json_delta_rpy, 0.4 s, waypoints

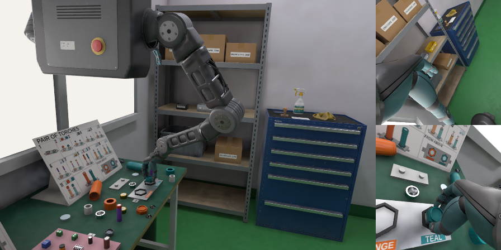R 290 -64 38, 1 0 -100, 50 87 0, 35, tips 15 21 124, 24 71 125, 6 72 125, -10 42 56. L 680 99 587, 0 1 -100, -82 58 0, 96, tips 15 12 123, 21 -106 124, 4 -106 125, -13 -107 122. Base. Camera -742 -505 563, 94 24 -22, 26 -97 4

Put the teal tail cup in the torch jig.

{"right": {"position": {"x": 0.0, "y": 0.0, "z": -10.0}, "rotation": {"roll": 0.1, "pitch": 0.0, "yaw": -0.4}, "grip": 0.22, "thumb": {"thumb_x": 0.9, "thumb_y": 13.4, "thumb_z": -2.7}, "index": {"index_x": -1.7, "index_y": -7.2, "index_z": -2.2}, "middle": {"middle_x": -0.4, "middle_y": -6.3, "middle_z": -2.0}, "ring": {"ring_x": 0.1, "ring_y": -0.9, "ring_z": 0.4}}, "left": {"position": {"x": 0.1, "y": 0.0, "z": -0.8}, "rotation": {"roll": -0.1, "pitch": -0.1, "yaw": 0.6}}, "base": {"forward": 0.0, "left": 0.0, "turn_left": -0.1}}
